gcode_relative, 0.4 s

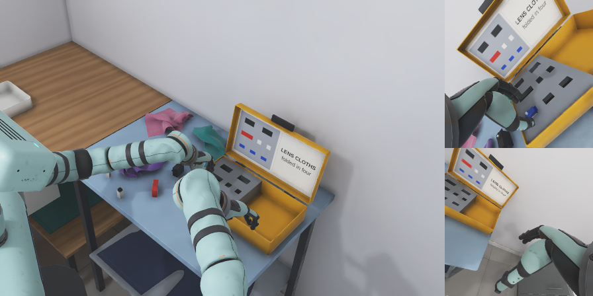R 515 -58 1083, 0 0 -100, 100 0 0, 81, tips 13 -10 103, 18 89 104, 3 90 105. L 612 302 895, 4 1 -100, -92 -39 -4, 42, tips 13 -12 104, 18 -66 105, 3 -66 105. Base. Camera 159 -637 1910, 36 66 -65, 90 -44 6

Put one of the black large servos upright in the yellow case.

T2 G91 G1 X-3.0 Y14.3 Z19.8 A0.0 B0.0 C-9.1 S43.1
